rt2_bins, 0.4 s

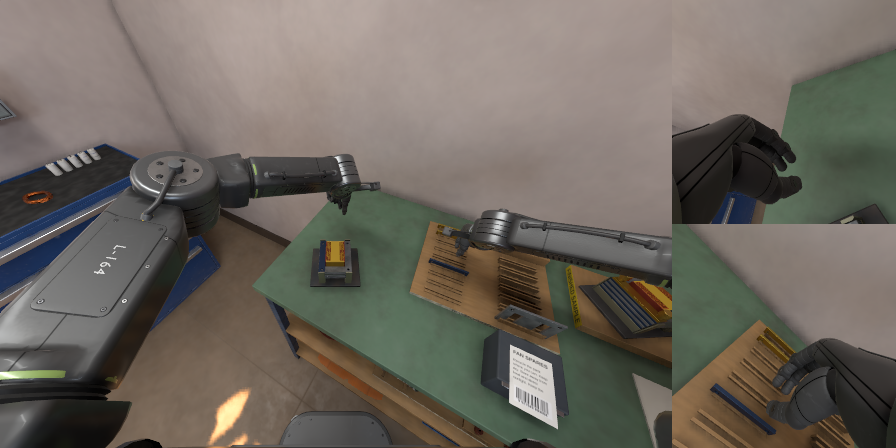R 519 -347 962, 0 0 -100, 89 -45 0, 14, tips 13 26 104, 19 53 105, 5 53 105, -9 34 55, -18 33 50. L 637 -24 1009, -4 -5 -100, -99 -14 4, 13, tips 13 -26 105, 20 -52 105, 5 -52 106, -8 -34 55, -18 -32 50. Base. Head 0 46. Camera 135 -2 1461, 69 0 -72, 0 -100 0

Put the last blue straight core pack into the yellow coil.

0 128 128 101 126 125 128 209 128 128 128 128 128 128 128 128 128 128 128 128 128 128 128 128 128 128 128 128 128 211 128 128 128 128 128 128 128 128 128 128 128 128 128 128 128 128 128 128 128 128
